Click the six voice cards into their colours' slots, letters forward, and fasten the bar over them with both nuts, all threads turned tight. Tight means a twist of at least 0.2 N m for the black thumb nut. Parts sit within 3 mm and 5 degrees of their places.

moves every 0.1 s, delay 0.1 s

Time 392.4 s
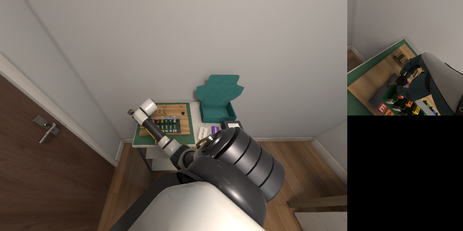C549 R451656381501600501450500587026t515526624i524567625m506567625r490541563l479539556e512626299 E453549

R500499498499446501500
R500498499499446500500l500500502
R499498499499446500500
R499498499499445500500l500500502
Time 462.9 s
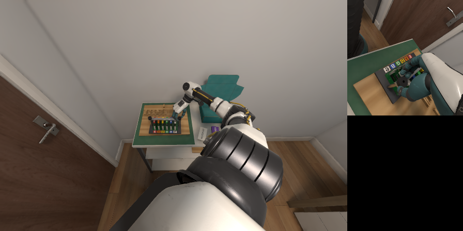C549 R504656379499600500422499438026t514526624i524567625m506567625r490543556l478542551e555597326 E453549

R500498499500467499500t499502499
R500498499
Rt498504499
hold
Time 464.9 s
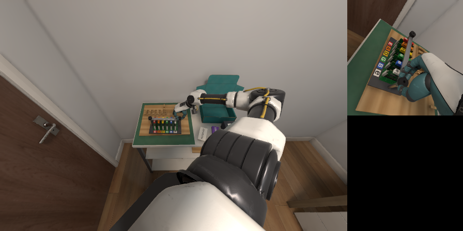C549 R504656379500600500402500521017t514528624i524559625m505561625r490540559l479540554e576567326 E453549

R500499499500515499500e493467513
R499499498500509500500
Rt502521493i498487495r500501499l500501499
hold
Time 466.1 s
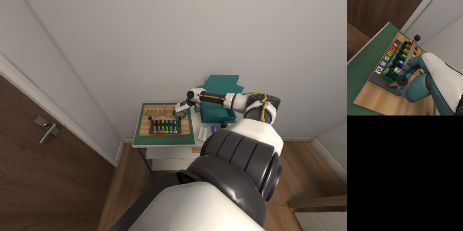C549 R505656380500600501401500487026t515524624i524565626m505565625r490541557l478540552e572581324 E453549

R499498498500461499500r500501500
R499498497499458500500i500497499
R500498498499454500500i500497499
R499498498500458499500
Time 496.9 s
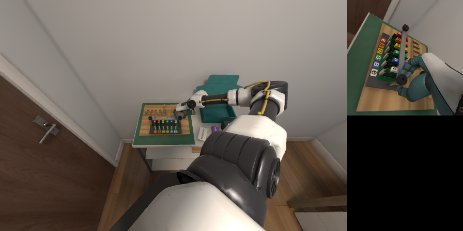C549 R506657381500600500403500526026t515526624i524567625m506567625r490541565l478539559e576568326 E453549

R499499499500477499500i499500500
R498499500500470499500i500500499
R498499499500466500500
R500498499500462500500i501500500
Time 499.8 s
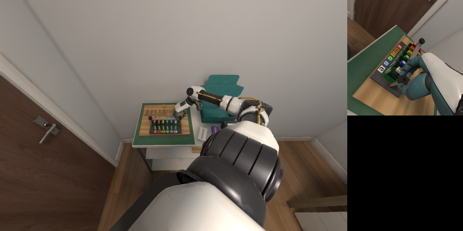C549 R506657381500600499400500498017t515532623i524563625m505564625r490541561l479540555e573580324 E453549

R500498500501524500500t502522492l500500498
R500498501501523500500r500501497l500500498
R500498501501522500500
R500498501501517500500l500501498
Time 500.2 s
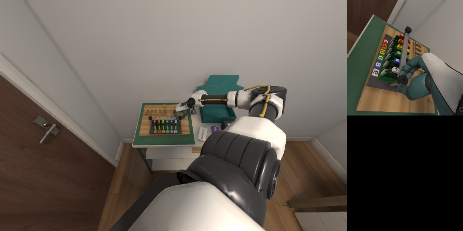C549 R506657381500600500405500531016t515532624i525562625m505564625r491541558l479540552e577565327 E453549

R500498501500513499500t501522492m500487495r499501498e497483507
R500498501500512499500e496487506
R499499500501512500500e498493503
R499499499501511500500e502500498
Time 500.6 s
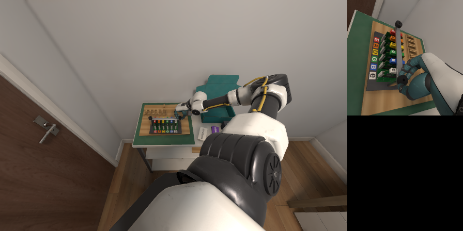C549 R506657381500600500412500548016t515531624i525562625m505563625r490542556l478541551e576560329 E453549

R500498499500511500500
R500498500500512500500e507512491
R500498500500512500500
R500498500501514499500
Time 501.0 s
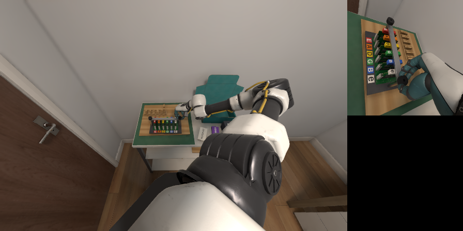C549 R505657380500600500420500560016t514531624i525561625m505563625r490542556l478541551e577563326 E453549

R500498500501526499500
R500498500500538500500
R501498501500544500500
R501498501501546500500
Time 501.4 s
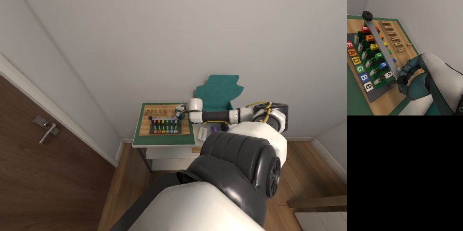C549 R506657381499600500459500591016t514531624i525561625m505563625r490542556l478541551e580588312 E453549

R501498501501548499500
R501498501500551499500t502524491i496488495m501489495r500501500l500501500
R500498501500548499500
R500498500500540499500
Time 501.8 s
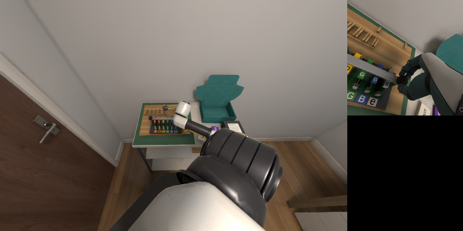C549 R506657381499600500528500596016t515531624i524561625m506562625r490543556l478542551e558617300 E453549

R501498499500533499500
R501498499500529499500
R501498499500528499500
R501498500500528499500
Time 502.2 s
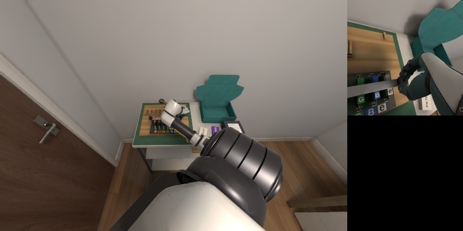C549 R506657381499600500567500574017t514531624i524562625m506563625r490543556l478542551e540624300 E453549

R501498499500528499500
R501498499500528499500
R501498499500524500500
R501497499500513500500
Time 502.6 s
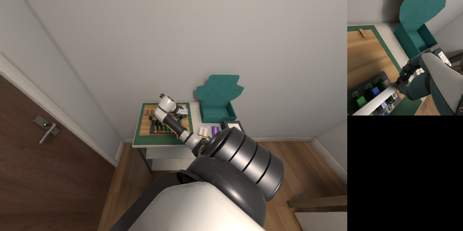C549 R506657381500600500591500542017t514531624i524561625m506563625r490543556l478542551e529624304 E453549

R501497499500504500500
hold
hold
R501498499500491500500t502515496i499493498m500493498
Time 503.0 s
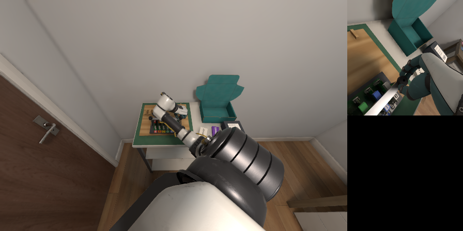C549 R506657381500600500592500539017t514531624i524561625m506563625r490543556l478542551e527624305 E453549

R501498499500480500500t500503500i500499500m500499500
R501498499500466500500t500498500i500502500m500502500
R501498499500454500500t499497500i500504500m500504500
R501499499500448500500t499498499
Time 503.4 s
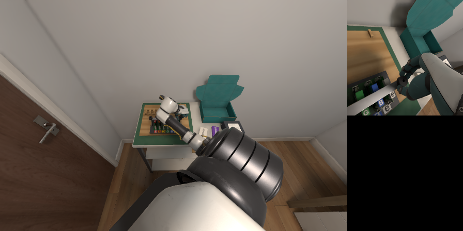C549 R506657381500600500567500574023t515527625i524564625m506565625r490543556l478542551e540624301 E453549

R501499499500445500500i500502500m500502500
R499498499500445500500
R498498498500446500500
R497498498500448501500
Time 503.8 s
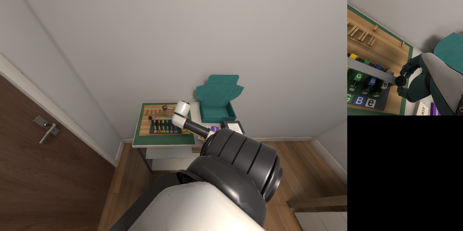C549 R507657381501600500496500600026t514526624i524566625m506567625r490543556l478542551e569607304 E453549

R496499497499451501500r500499501l500499501
R496499497499452501500t501500500i500501500r500498504l500500503
R497499498499453501500
R497499498499459501500r500499504l500500501
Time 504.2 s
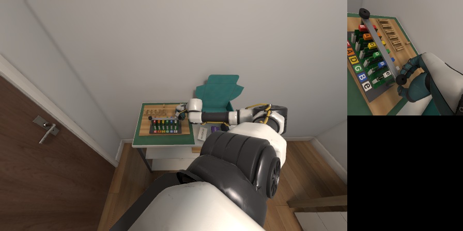C549 R506657381501600501433500574027t514526624i524568625m506567625r490541559l478542553e580572320 E453549

R497498498499473501500r500500502l500499501
R498498498499484501500i500499500e489478515
R499498498500488500500e493489508
R500498499500488500500l501500501e495493506
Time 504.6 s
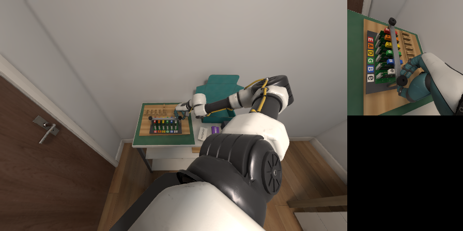C549 R506657381500600500414500551026t515526624i524566625m506567625r490541561l478541554e576560328 E453549

R501498500500489499500r500500502e498501502
R500498499500489500500l500500501e502510497
R499498497500488500500r500500502l500500502
R499498496500487500500r500500502
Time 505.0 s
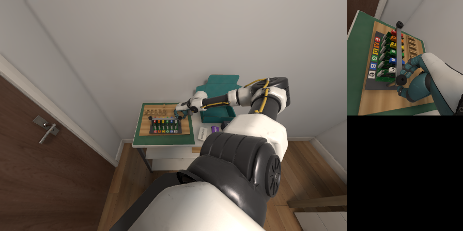C549 R506657381500600500407500536026t515526624i524567625m506567625r490541563l478541556e576563327 E453549

R499498496500489500500
R498498497i500501500l500499501
hold
Rt500500501
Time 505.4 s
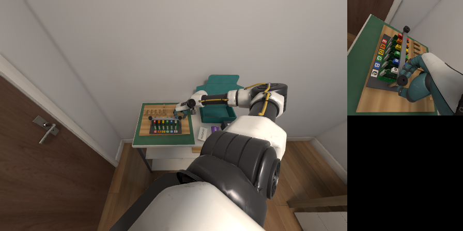C549 R506657381500600500404500527026t515526624i524567625m506567625r490541565l478540558e576567326 E453549

Rr500500501l501500501
hold
hold
R498498499l500499501
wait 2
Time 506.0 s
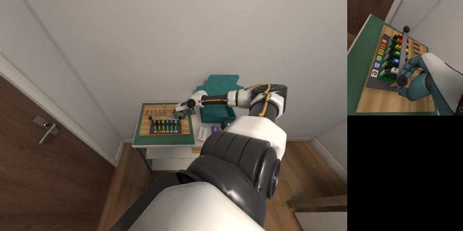C549 R505657381500600500404500527027t514526625i524568625m506567625r490541566l478539559e576567326 E453549

hold
R499498498t501506500i500496500m500495500
R499498498500502499500
R500498499500508499500t500506500i500496500m500494500
R500498499500512500500t500500499i500495500m500500499
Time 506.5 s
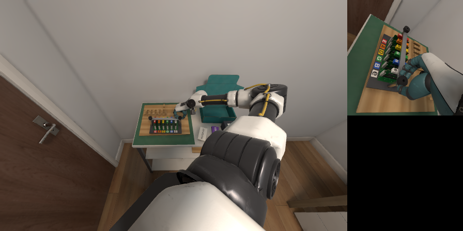C549 R505657381500600500404500529021t515529625i524564625m506564626r490541566l478539559e576565326 E453549

R499498499500513500500t500507498i499498499m500497498
R499499499500512500500t502516495i498494498m500492497r500500498l501500498e498490503
R499499498500512500500t503521494i498492497m500490497r500500497e500494501
R498498497500512500500i499491497m500492497r500500497l501501497e502500498
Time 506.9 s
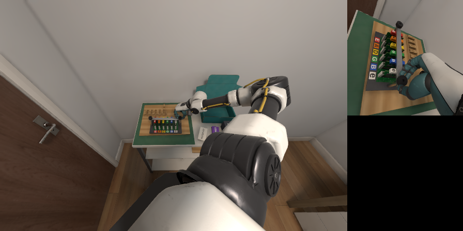C549 R506657381501600500411501546018t514530624i524564625m506562625r490541565l479539558e576561328 E453549

R498498497500512501500t503521493i499490497m499491496r500500497
R498498497500518501500t504524492i498489497m499490496r500500497l501500498
R499497498500526500500t506527490i498489496m499489495r500500497l500500498
R499497498500531500500r500500497l500500498
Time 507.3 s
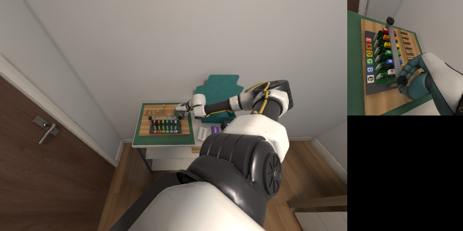C549 R505657380500600500424500565017t513531624i524563625m506562625r490541561l479540555e579568322 E453549

R498498499501533500500i498488496l500500498
R498498499501533500500i498487496r500501497l500501498
R498497499500532500500
R498498499500532500500
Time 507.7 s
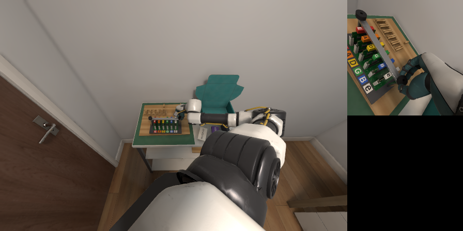C549 R506657381500600500461500592017t514532624i524564625m505562625r490541558l479540552e578593310 E453549

R497498499500533500500t505525490r499501499l500501499
R498498499500533499500
R498498500500532499500
R498498500500532499500
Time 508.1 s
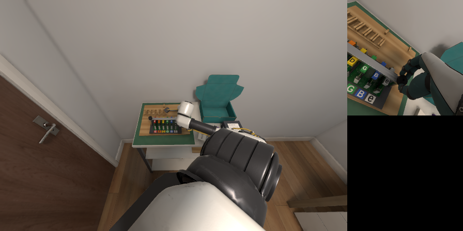C549 R506657380500600500502500600016t514532624i524564625m505562625r490542557l478542551e567610302 E453549

R498497500500532500500
R499498500500532500500
R499498500500532499500
R499497499499532499500t509526490r500501499
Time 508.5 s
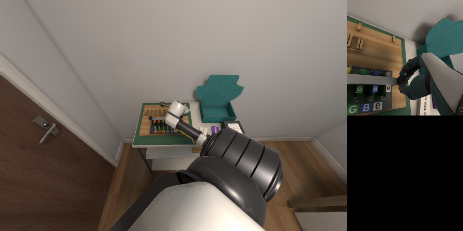C549 R506657381500600500552500586016t511531624i524563625m505562625r490542556l478542551e544623299 E453549

R499497499500532500500
R500497499500526500500
R500497499500518499500t512526491m500487495
R500497499500513499500
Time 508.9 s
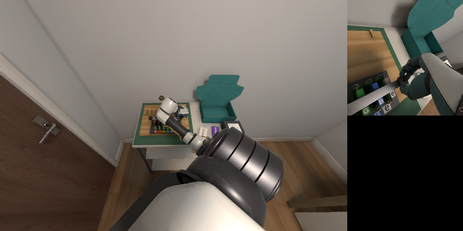C549 R506657380500600500581500558016t509532624i524562625m506563625r490543556l478542551e532625302 E453549

R500497499500511500500t514526491
R500498499500511500500
R500498499500511500500t515526490m499486494
R500498498500508500500
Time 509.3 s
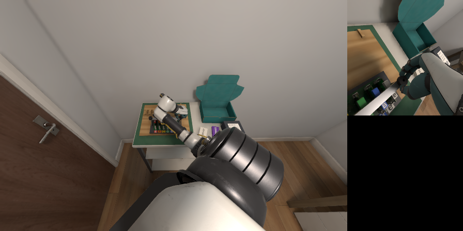C549 R506657381500600500590499545016t509532624i524561625m507563626r490543556l478542551e528624304 E453549

Rt516526490
R500498499500498500500
Rt517527489i497488495
hold
